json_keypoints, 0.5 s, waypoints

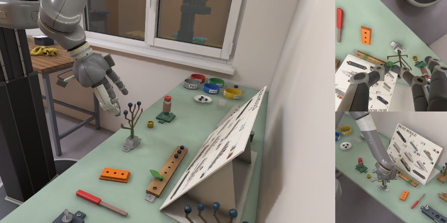R 489 -121 178, 39 24 -89, -46 89 4, 6, tips 0 -16 175, 30 96 175, 0 13 177, -30 96 175. Camera 796 -663 494, -22 86 -46, 95 29 9
{"arm": {"points": [441.5, -149.7, 284.9, 494.6, -132.4, 177.9, 482.8, -109.5, 178.9], "thumb": [0.0, -16.1, 175.2], "index": [30.3, 96.1, 175.5], "middle": [0.0, 12.9, 177.4], "ring": [-30.3, 96.1, 175.5]}}

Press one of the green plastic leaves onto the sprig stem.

{"arm": {"points": [436.9, -110.5, 230.9, 487.1, -86.6, 124.1, 476.6, -69.6, 124.8], "thumb": [0.0, -11.7, 173.3], "index": [30.3, 96.2, 175.6], "middle": [0.0, 6.4, 175.6], "ring": [-30.3, 95.4, 175.8]}}
